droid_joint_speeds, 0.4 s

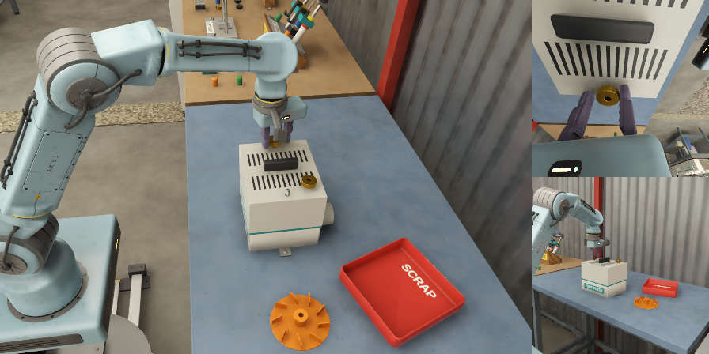R joints 6 25 28 83 -38 89 -111, 564 110 167, -1 1 -100, -96 -29 1, 39. Torso joints 393. Base. Camera 437 -581 715, 13 72 -68, 99 -15 3

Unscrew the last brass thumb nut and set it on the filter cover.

[-0.32, -0.01, -0.38, -0.06, 0.15, 0.01, 1.87, 0.45, 0.000, 0.000, 0.000, 0.000]
